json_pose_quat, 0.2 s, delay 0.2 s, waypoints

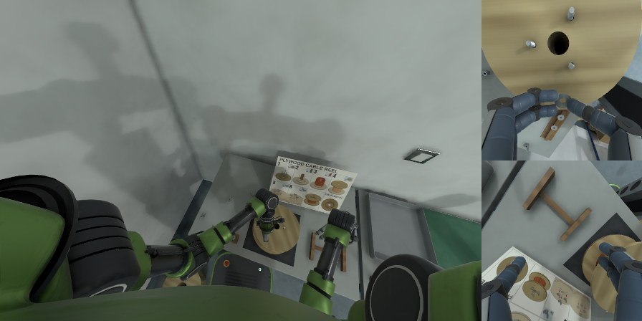R 343 -379 192, -4 -2 -100, -61 79 1, 112, tips 0 -65 145, 12 64 147, -12 64 147. L 305 -71 146, 1 0 -100, -98 -22 -1, 11, tips 0 15 129, 12 -13 131, -12 -13 131. Base. Camera 104 9 1033, 55 9 -83, 15 -99 0
{"right": {"position": [0.343, -0.379, 0.192], "rotation": [0.024, 0.320, -0.947, 0.001], "gripper": 0.112, "thumb": [0.000, -0.065, 0.145], "index": [0.012, 0.064, 0.147], "middle": [-0.012, 0.064, 0.147]}, "left": {"position": [0.305, -0.071, 0.146], "rotation": [0.006, -0.780, 0.625, -0.004], "gripper": 0.011, "thumb": [0.000, 0.015, 0.129], "index": [0.012, -0.013, 0.131], "middle": [-0.012, -0.013, 0.131]}, "base": [0.000, 0.000, 0.000]}

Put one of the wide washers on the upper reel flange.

{"right": {"position": [0.352, -0.422, 0.188], "rotation": [0.002, 0.295, -0.955, -0.001], "thumb": [0.000, -0.065, 0.146]}, "left": {"position": [0.307, -0.120, 0.142], "rotation": [0.003, -0.794, 0.608, 0.000], "gripper": 0.000, "thumb": [0.000, 0.011, 0.127], "index": [0.012, -0.010, 0.130], "middle": [-0.012, -0.009, 0.129]}}
